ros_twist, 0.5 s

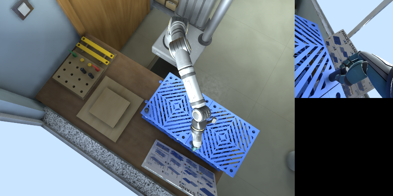R 550 418 267, 10 6 -99, 86 50 11, 19, tips 13 23 104, 18 55 105, 4 56 105. Base. Camera 675 217 1264, -18 -13 -98, -56 83 -1

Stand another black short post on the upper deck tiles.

twist: {linear: {x: 0.001, y: -0.001, z: 0.038}, angular: {x: 0.00, y: 0.00, z: 0.00}}
gripper: {position: 0.035}
thumb: {thumb_x: 0.000, thumb_y: -0.024, thumb_z: 0.001}
index: {index_x: 0.001, index_y: 0.023, index_z: 0.001}
middle: {middle_x: 0.000, middle_y: 0.021, middle_z: 0.001}
cmd_vel: {linear: {x: 0.000, y: 0.000}, angular: {z: 0.000}}
